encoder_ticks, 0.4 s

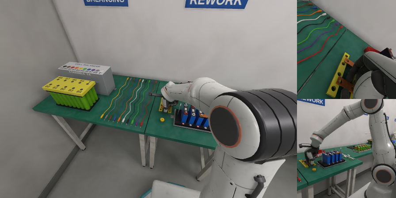R joints -21 12 115 -43 28 47, 622 179 -1, -3 0 -100, 100 -7 -3, 8, tips 24 45 155, 25 87 157, 9 61 106, -14 57 94, -30 56 84. Torso joints 353. Base. Camera 23 176 626, 72 16 -67, 22 -98 0
1811,2189,3351,1563,2372,2577,8,24,45,155,25,87,157,9,61,106,-14,57,94,-30,56,84,353,0,0,2048

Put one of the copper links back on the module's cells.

1811,2189,3352,1563,2372,2577,0,25,51,152,26,80,153,9,62,99,-14,57,88,-29,57,79,353,0,0,2048
